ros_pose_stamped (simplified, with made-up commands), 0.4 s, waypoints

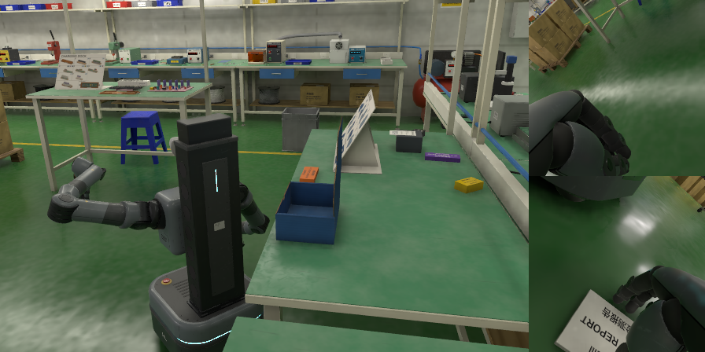R 398 -304 20, 1 1 -100, -13 99 0, 88, tips 16 -6 123, 28 99 125, 6 99 125, -17 99 121. L 521 318 591, 1 0 -100, -100 1 -1, 0, tips 16 -42 123, 24 -53 125, 6 -53 125, -13 -51 121. Base. Camera -1559 756 1413, 77 -54 -35, -58 -81 -2
right_pose: {position: {x: 0.3983, y: -0.3044, z: 0.0195}, orientation: {x: -0.067, y: 0.998, z: 0.003, w: 0.004}}
right_gripper: {position: 0.0882}
right_thumb: {thumb_x: 0.0164, thumb_y: -0.0061, thumb_z: 0.1235}
right_index: {index_x: 0.0283, index_y: 0.0986, index_z: 0.1248}
right_middle: {middle_x: 0.0056, middle_y: 0.0986, middle_z: 0.1249}
right_ring: {ring_x: -0.0173, ring_y: 0.0993, ring_z: 0.1214}
left_pose: {position: {x: 0.5206, y: 0.3181, z: 0.5909}, orientation: {x: -0.704, y: 0.710, z: -0.003, w: 0.005}}
left_gripper: {position: 0.0000}
left_thumb: {thumb_x: 0.0161, thumb_y: -0.0421, thumb_z: 0.1231}
left_index: {index_x: 0.0240, index_y: -0.0529, index_z: 0.1248}
left_middle: {middle_x: 0.0056, middle_y: -0.0529, middle_z: 0.1246}
left_ring: {ring_x: -0.0129, ring_y: -0.0512, ring_z: 0.1209}
base: {forward: 0.0000, left: 0.0000, turn_left: 0.000}

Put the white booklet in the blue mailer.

right_pose: {position: {x: 0.3981, y: -0.3050, z: 0.0151}, orientation: {x: -0.067, y: 0.998, z: 0.002, w: 0.004}}
right_gripper: {position: 0.0880}
right_thumb: {thumb_x: 0.0166, thumb_y: -0.0060, thumb_z: 0.1235}
right_index: {index_x: 0.0280, index_y: 0.0983, index_z: 0.1247}
right_middle: {middle_x: 0.0056, middle_y: 0.0988, middle_z: 0.1249}
right_ring: {ring_x: -0.0170, ring_y: 0.0988, ring_z: 0.1213}
left_pose: {position: {x: 0.5207, y: 0.3181, z: 0.5907}, orientation: {x: -0.704, y: 0.710, z: -0.004, w: 0.006}}
left_gripper: {position: 0.0005}
left_thumb: {thumb_x: 0.0162, thumb_y: -0.0450, thumb_z: 0.1222}
left_index: {index_x: 0.0240, index_y: -0.0502, index_z: 0.1240}
left_middle: {middle_x: 0.0056, middle_y: -0.0518, middle_z: 0.1239}
left_ring: {ring_x: -0.0135, ring_y: -0.0518, ring_z: 0.1209}
